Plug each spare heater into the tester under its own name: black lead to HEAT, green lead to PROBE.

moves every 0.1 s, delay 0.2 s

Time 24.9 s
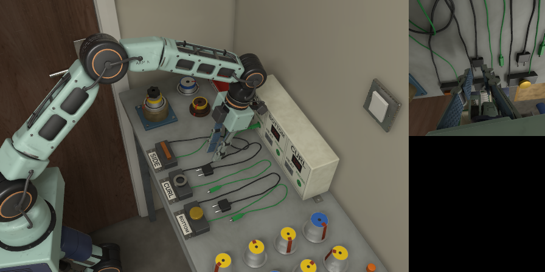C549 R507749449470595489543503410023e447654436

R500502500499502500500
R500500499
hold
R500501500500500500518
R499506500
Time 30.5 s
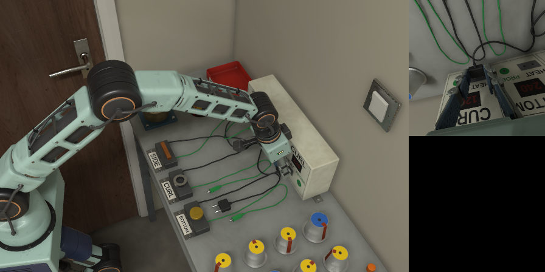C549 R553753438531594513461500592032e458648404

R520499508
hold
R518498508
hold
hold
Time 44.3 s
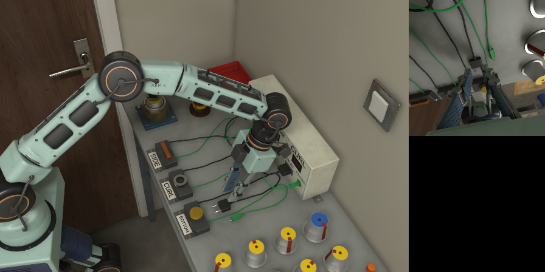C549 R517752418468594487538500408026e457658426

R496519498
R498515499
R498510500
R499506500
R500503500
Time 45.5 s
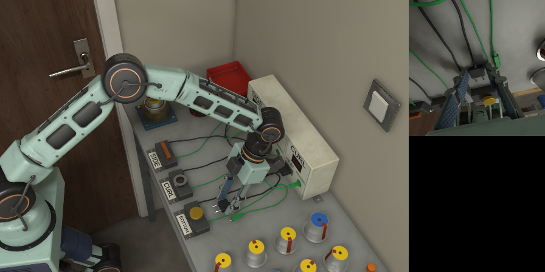C549 R515763417468594486539499408040e458661428

hold
hold
R501496501
R502487503
R505478509504490499500
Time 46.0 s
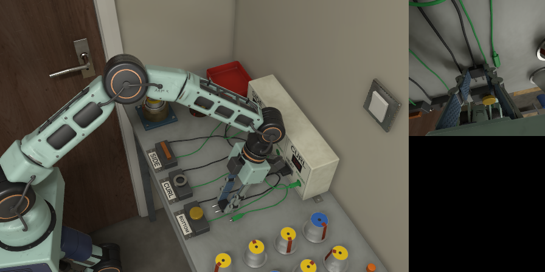C549 R515763417468594486539500408031e458662428

R506474517511472497500
R506476522516459496500
R506482524517452496500
R507489525515449495500
R506493525513448493500
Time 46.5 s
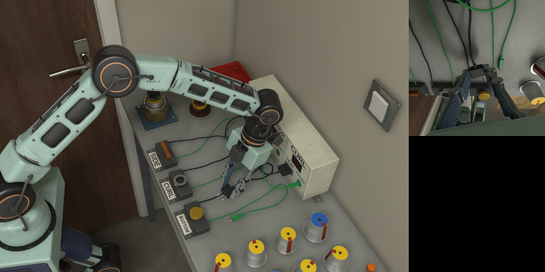C549 R518752424476596489569509428031e454653426

R505494525511447492500
R506496525509446491500
R507498526507446490500
R508500526505446490500
R508501526502447489500
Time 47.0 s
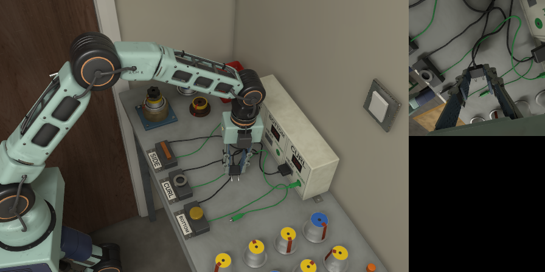C549 R521748438496600497598504521031e446643420

R509502525500447487500
R511504525498447486500
R513505526496448486500
R515507525494450486500
R517508523493455486500
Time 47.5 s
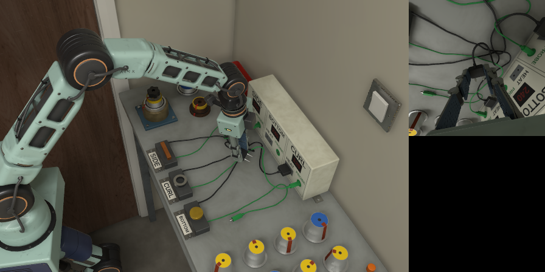C549 R526749452518598506532488594031e444639416

R517508519494467489500
R515507513497482493500
R510504507499493497500
R505502502
hold
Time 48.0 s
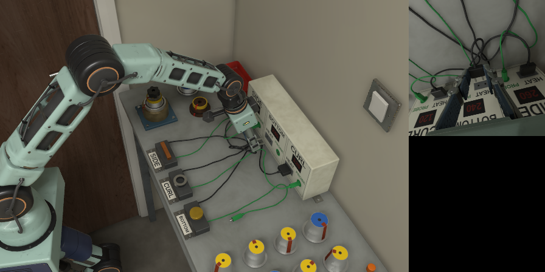C549 R535753463531594513462500592032e448643416

hold
hold
R502499501
R505498501
R507499502500501500500
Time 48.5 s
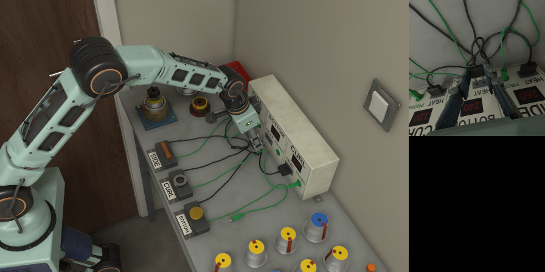C549 R536753463532594513461500592032e449644416

R508500503
R508500504
R509499504501500499500
R511499504501500498500
R512499505501500497500
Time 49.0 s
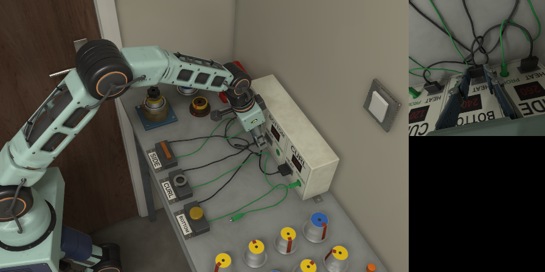C549 R540753465531594513461500592032e451646417

R513498505501500497500
R514498505501500496500
R517498507
R517498507502500496500
R517498507
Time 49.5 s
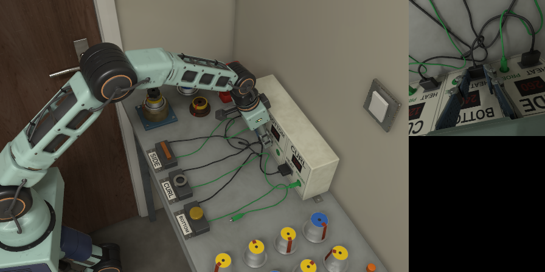C549 R543753466532594513461500592032e453649418

R517498507
hold
hold
R511499505501501496500
R505500502501501498500
R501500501500500499500
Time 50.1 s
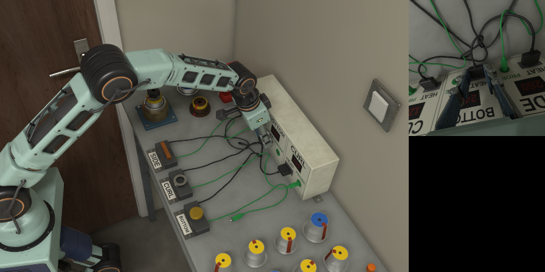C549 R543753466532594513461500592031e454650418

R498500499500500500500
hold
R498500499
hold
hold
R498500499499500500510
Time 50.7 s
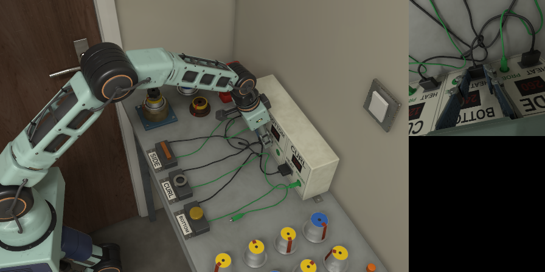C549 R543753466532594514461500592031e453648417

R498500499499500500509
hold
R499500500
hold
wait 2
R495493496
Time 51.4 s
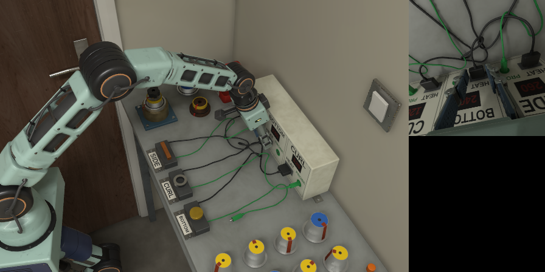C549 R542753466532594513461501592041e453648418

R490485490501503501500
R485478479503515505500
R482479469505529510500
R484483465507541514500
R487489465507547515500
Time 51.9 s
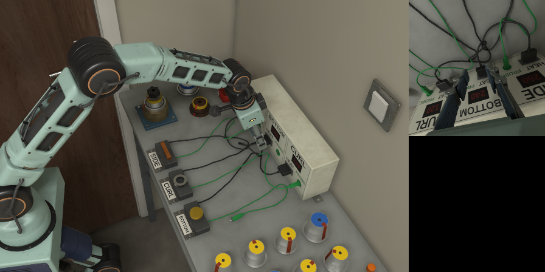C549 R537746459530595511476496597041e449643415

R490494465505551515500
R491496466503552514500
R492499466500552513500
R494501467498551512500
R494502468496552511500
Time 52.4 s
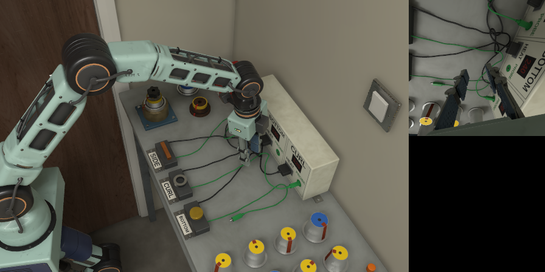C549 R531741440510599504564491577041e446640414

R494503468494553509500
R494505469492553508500
R495507470490552507500
R496509471488551506500
R495510473487550506500
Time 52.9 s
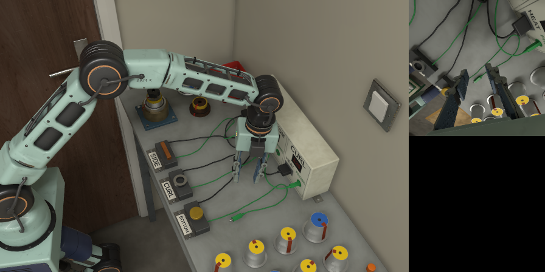C549 R527743423490599494599509488041e451646417

R495512476486547505500
R496514480485542503500
R497513488489528502500
R498510494494515501500
R499505496497507500500
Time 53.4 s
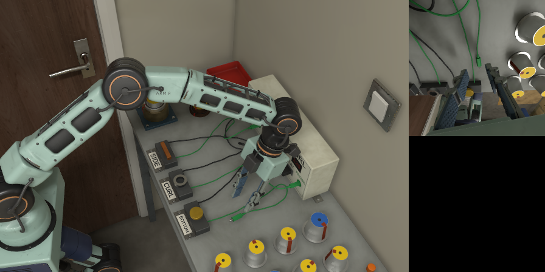C549 R525749410472595486554504416041e460658421

R500502499
hold
hold
R499505500500498500483
R498511500
R498517499499498499500
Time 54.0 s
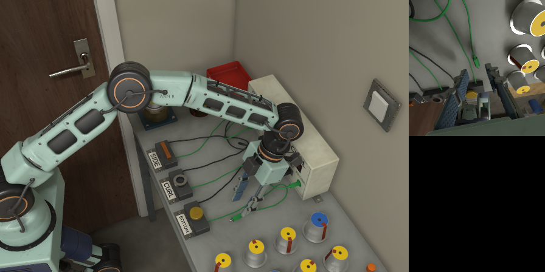C549 R525752409470594486545501411041e462662421

R498519498499497499500
R498518498e502502499
R498515499e502502498
R498510499
R498506500
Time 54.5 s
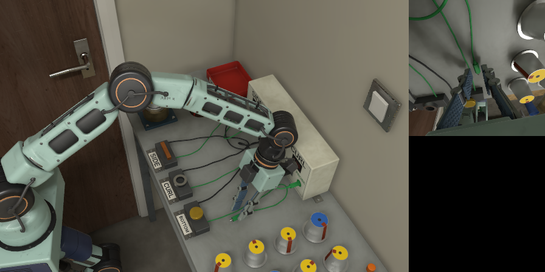C549 R524760409471594483549499413024e462663422

R499503500
hold
hold
R500502500500500500476
hold
hold
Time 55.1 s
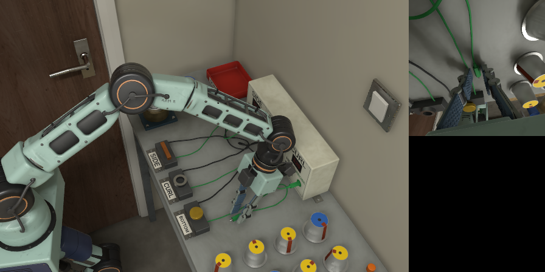C549 R523763408472594483549499413023e462663422

hold
hold
hold
R501496500
R503487502
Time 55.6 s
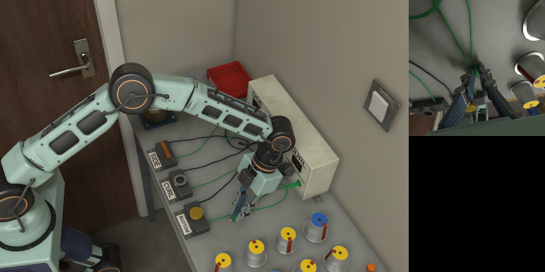C549 R523763409472594484549500413012e462663422

R505478508504491500500
R506474516510474499500
R507476520514460498500
R506482523515453497500
R507488523514451496500
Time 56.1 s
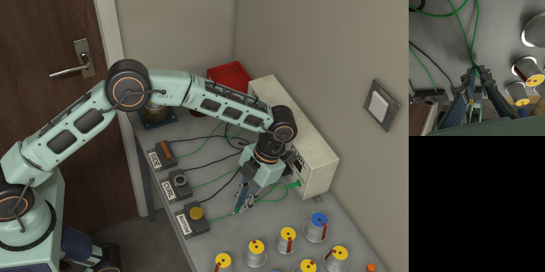C549 R525755412475596485564505423012e460659421

R507491524512449495500
R506494524510448494500
R506497524509448493500
R507498524507448492500
R508499524504449491500
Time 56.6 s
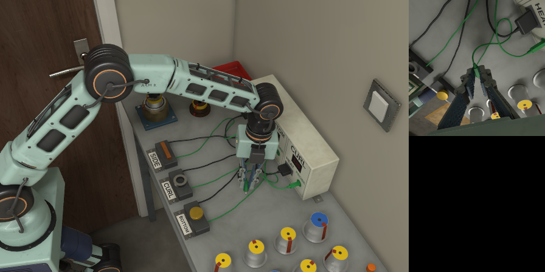C549 R528748425494600494599507508012e453647416

R509501524502449490500
R509502524500448489500
R511503524499448488500
R513505525497449487500
R516507524495452486500
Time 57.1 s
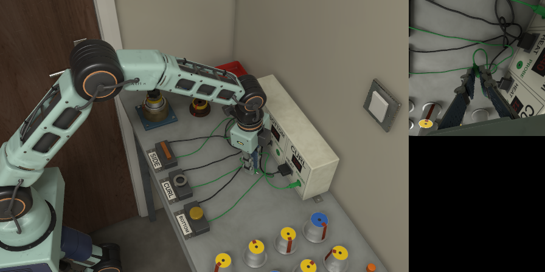C549 R533748438513599503548491587012e449642411

R517508522494456487500
R517507518495467490500
R515507512497483494500
R510505507499494498500
R505502503
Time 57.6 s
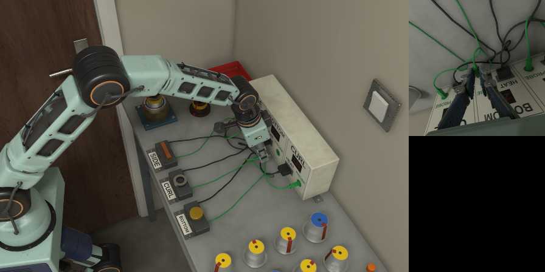C549 R541752450529595512466499594012e452644408

hold
hold
hold
R502500500500500499500
R504500501
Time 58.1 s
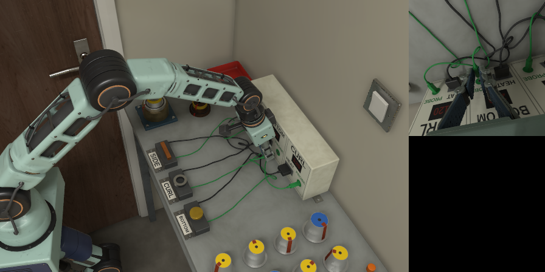C549 R544753452530594513461500592012e454646409

R506500502
R507500502
R508500503
R510500504501501499500
R512499505501501497500
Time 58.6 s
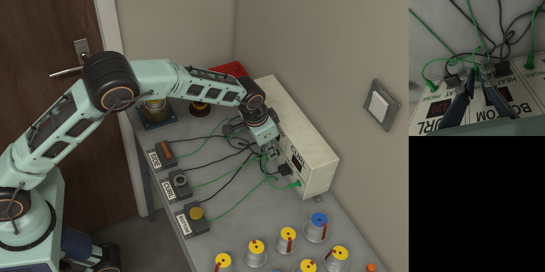C549 R547753452531594513461501592012e455647409

R513499506501500497500
R511499505
R510499504502500497500
hold
hold
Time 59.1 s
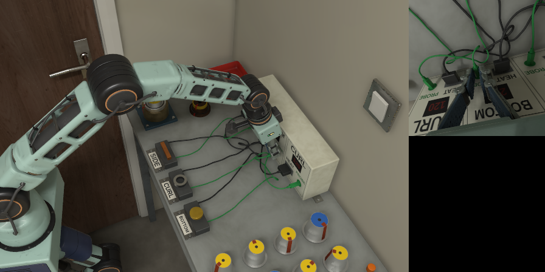C549 R549753453530595512461500592012e457650411

R507500502501500497500
R503500501501500498500
R501500500500500499500
R499500499500500500500
hold
hold
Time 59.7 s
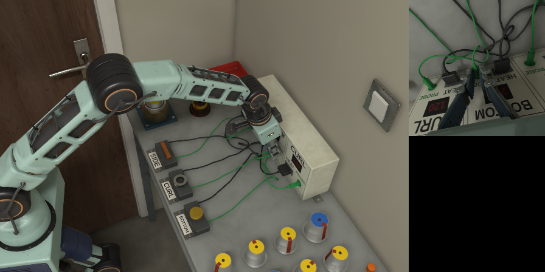C549 R549753453531594513461500592012e457649410

R499500499500500500511
hold
hold
hold
R499495500
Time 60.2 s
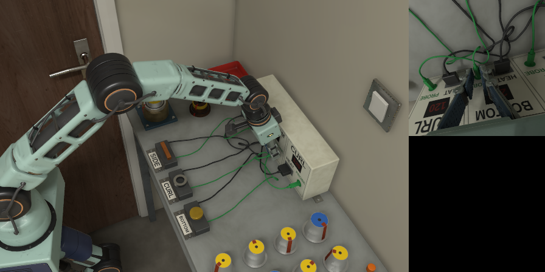C549 R548753453531594513461500592021e457649410

R496487499
R493479498
R492474496
R493479497
R497490499
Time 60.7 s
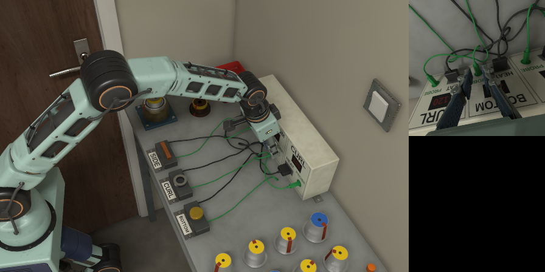C549 R547748452531594513461500592023e454646409

R499499500
hold
hold
R493489497500500500540
R485478493500500500540
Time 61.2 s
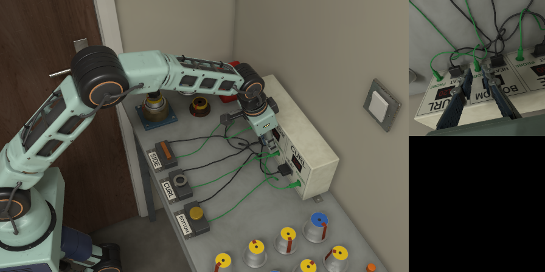C549 R545743452531594513461500592023e451643408

R475472489500500500540
R469475487500500500540
R466479486500500500540
R466484486500500501540
R474491489499500501540
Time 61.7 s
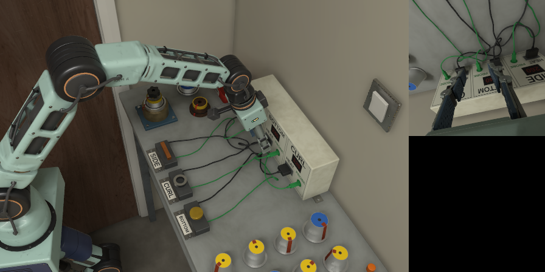C549 R535732447531594513461500592060e440633404

R485496493499500501540
R494499497500500501535
hold
hold
R500501500
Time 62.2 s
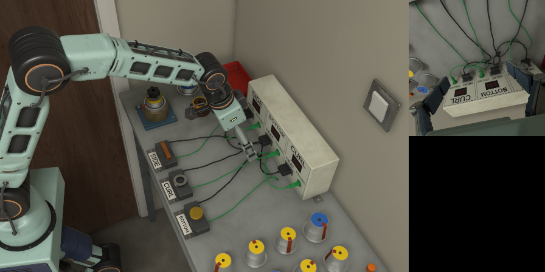C549 R523728443531594513461500592131e429626400

hold
hold
hold
hold
hold
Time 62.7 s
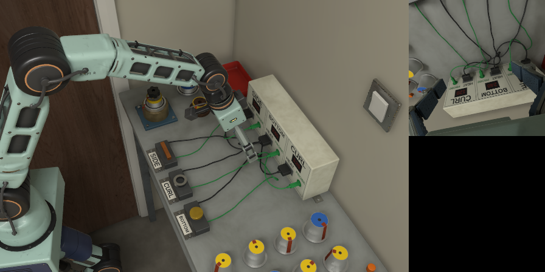C549 R523728442531594513461500592138e430626400

hold
hold
hold
hold
hold
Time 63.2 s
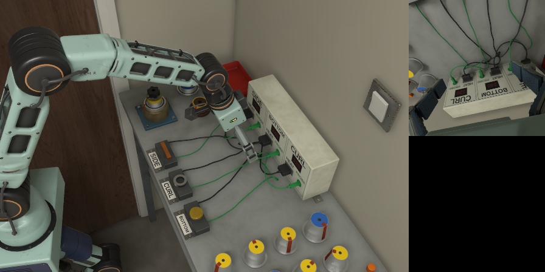C549 R523728442531594513461500592138e430626400

done
